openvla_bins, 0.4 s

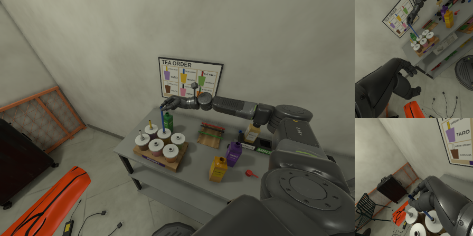R -77 -52 619, -86 51 -5, -39 -60 70, 0, tips 16 38 124, 16 58 125, 7 44 65, -10 42 57, -22 41 52. L -450 175 236, 0 76 65, -50 56 -66, 37, tips 15 -20 124, 24 -73 125, 7 -73 125, -10 -40 66, -22 -39 60. Base. Head -30 40. Camera 666, 0 -76 -65

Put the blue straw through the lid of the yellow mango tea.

128 133 133 128 128 128 1 128 128 128 128 128 128 128 128 128 128 128 128 128 128 128 128 128 128 128 128 128 99 128 128 128 128 128 128 128 128 128 128 128 128 128 128 128 128 128 128 128 128
